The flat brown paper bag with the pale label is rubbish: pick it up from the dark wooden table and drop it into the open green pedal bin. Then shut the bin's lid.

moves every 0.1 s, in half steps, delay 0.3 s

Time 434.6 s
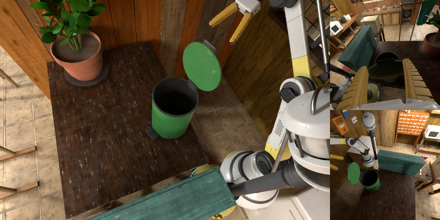C561 R569629411439564453439500579098e635632346

R451542462
R458542469
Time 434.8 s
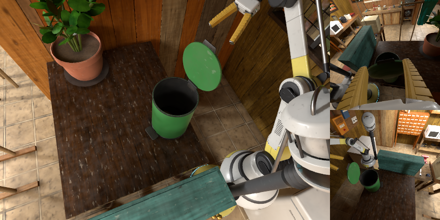C561 R568630410439564453439500579098e634630344

R472532478
R481520482
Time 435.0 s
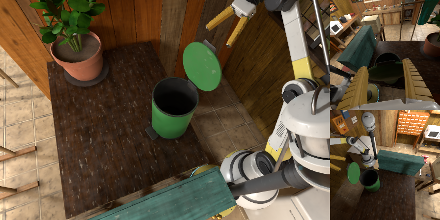C561 R562635406440564452438500578098e634628338

R489510491
hold
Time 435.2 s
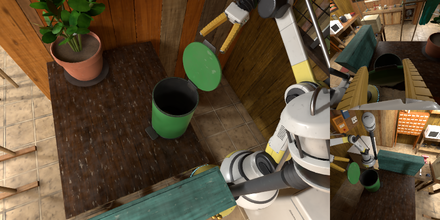C561 R559638404440564452438500578098e634626334

hold
R502498500500500500467
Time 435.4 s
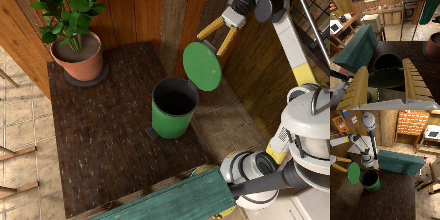C561 R557640402440564453438500578098e635626333

R500500500
hold
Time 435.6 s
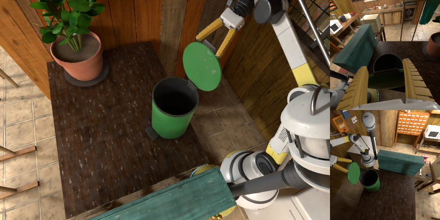C561 R557640402440564453438500578098e635626333

hold
hold
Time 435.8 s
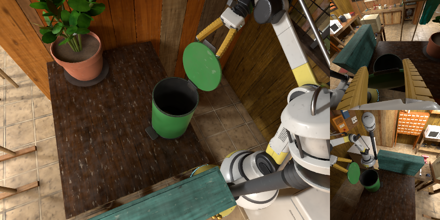C561 R557640402440564453438500578098e635626333

hold
R500498498
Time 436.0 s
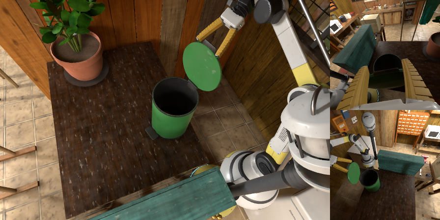C561 R557640402440564453438500578073e635626333

R493498493
R483496485500500498490
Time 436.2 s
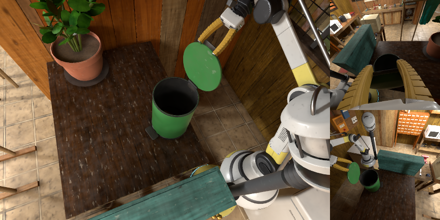C561 R557640402440564453438500578071e635626333

R470498475
R459498467502500498500
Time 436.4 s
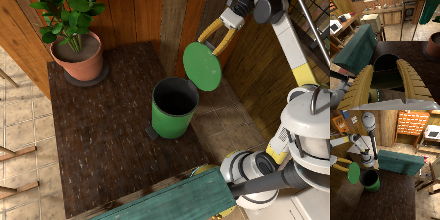C561 R556640401440565453438500579071e634625332

R447502458502500496500
R438508449502500496500
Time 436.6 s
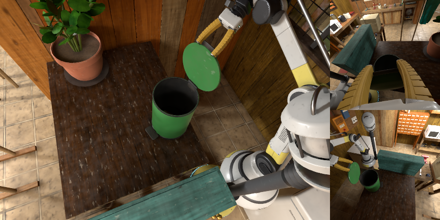C561 R554640399440565453438500579070e634625331

R430516444504500496500
R427524440504500496500
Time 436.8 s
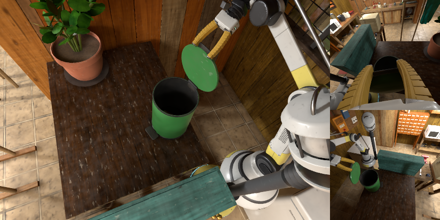C561 R548641395442567454438500579070e633624329

R425534438504500496500
R425542438504500496500
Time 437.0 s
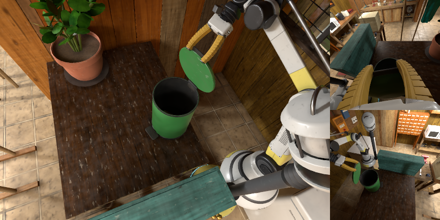C561 R540642389443568455438500579069e632624326

R427552440504500494500
R431560440504500494500
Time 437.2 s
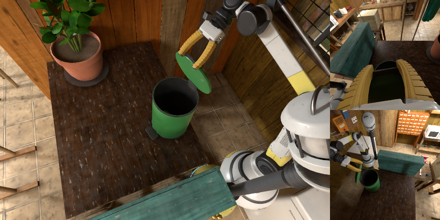C561 R532646382444570456438500579068e631623323

R434568445504500494500
R440574449504500496500
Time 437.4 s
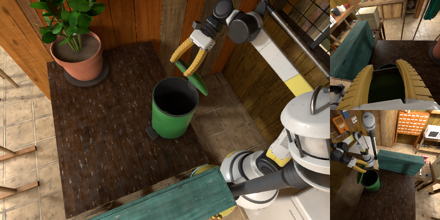C561 R522654375446573457438501579068e630623320

R449580456504500496500
R455584460504500494500
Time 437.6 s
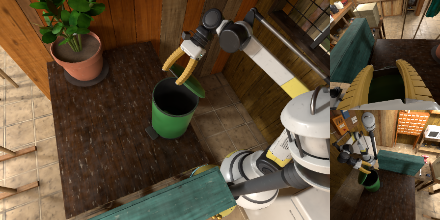C561 R515662369448574458438501578067e629623319

R463584467504500494500
R470580473504500496500
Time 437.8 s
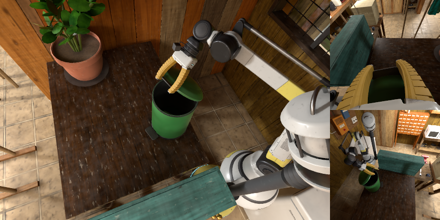C561 R509671365449576459438500578067e627623318

R478578478504500496500
R483572483504500496500
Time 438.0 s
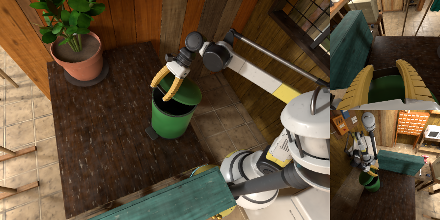C561 R507678362450577460438500578067e625623318

R489560489502500496500
R493554491502500496500
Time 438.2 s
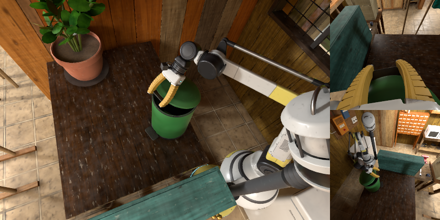C561 R504686360451578461438500578066e624624318

R494542496
R498530496502500498500
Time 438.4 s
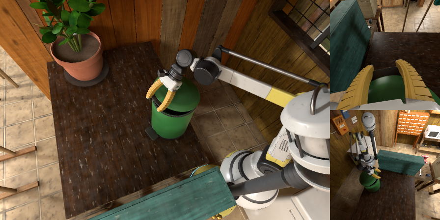C561 R503693359452579462438500578066e622624319

R498520498
R500514498
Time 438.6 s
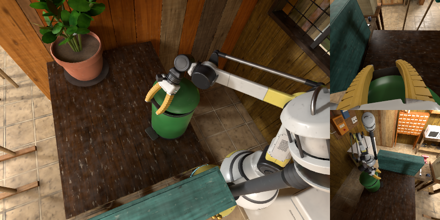C561 R502698358453580463438500578066e621625319

R500510498
R500508498500500498500
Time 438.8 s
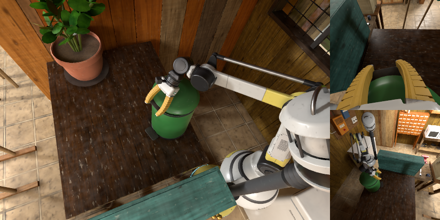C561 R502700358453580463438500578066e620625319

R500508500
R500508500
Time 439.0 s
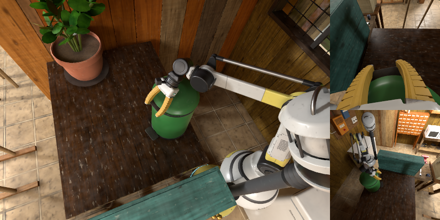C561 R502701358453580463438500578066e620625320

R500508500
R500508500
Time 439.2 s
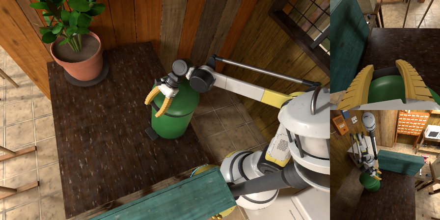C561 R502702358454581463438500578066e620625320

R500508500
R500508500500500500517
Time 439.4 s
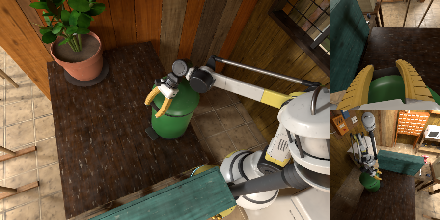C561 R502703358454581463438500578066e620625320

hold
hold
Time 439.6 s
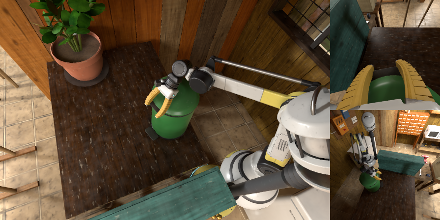C561 R502704358454581463438500578066e619625320

hold
hold
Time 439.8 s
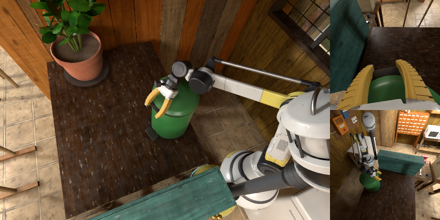C561 R502704358454581463438500578072e619625320

hold
R502496502500500500522
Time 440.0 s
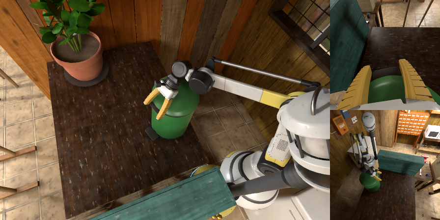C561 R502704358454581463438500578088e619625320

R509478507
R519456514
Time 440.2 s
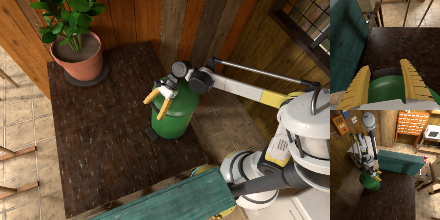C561 R502704358454581463438500578088e619625320

R528432522
R532416525
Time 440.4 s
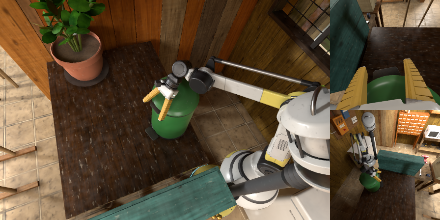C561 R503701359454581463438500578110e620625320

R530416525
R526432520
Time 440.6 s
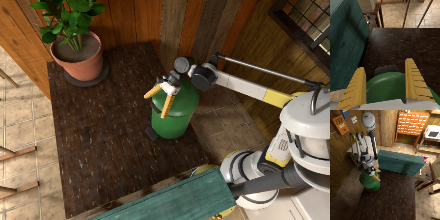C561 R505695361454581463438500578110e623624319

R515462511
hold
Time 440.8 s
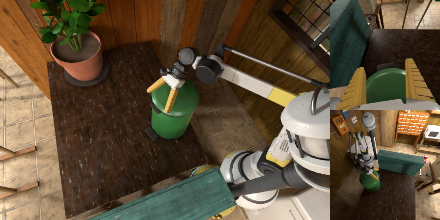C561 R509686364454581463438500578110e625623318

hold
hold
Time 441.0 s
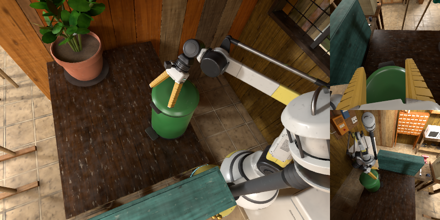C561 R511681365454581463438500578110e626623318

hold
hold
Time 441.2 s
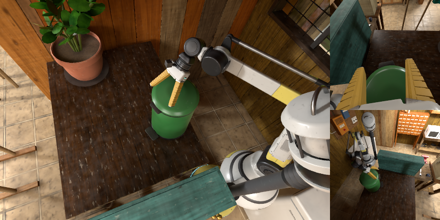C561 R511681365454581463438500578110e626623318

hold
hold
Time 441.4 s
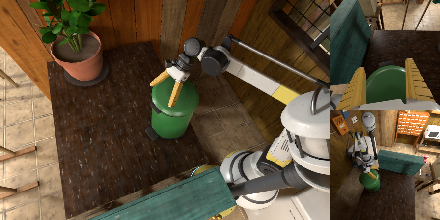C561 R511681365454581463438500578110e626623318

hold
hold
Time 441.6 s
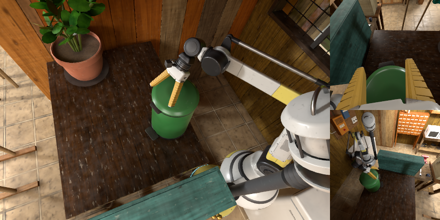C561 R511681365454581463438500578110e626623318

hold
hold
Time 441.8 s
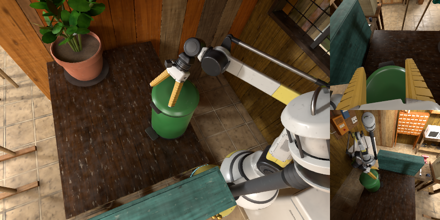C561 R511681365454581463438500578110e626623318

hold
hold
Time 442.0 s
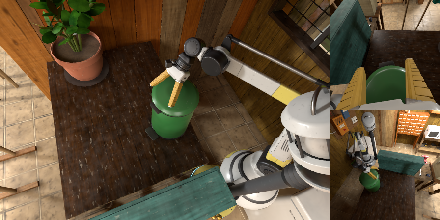C561 R511681365454581463438500578110e626623318

done
